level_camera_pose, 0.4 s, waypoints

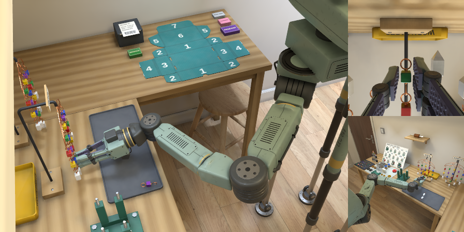R -331 890 719, -93 21 -30, 31 0 -95, 19. Base. Camera 983, -3 71 71, 100 4 0
R417722430407521470531500405019 B500500500

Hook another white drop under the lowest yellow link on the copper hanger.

R421722432408524471531501405019
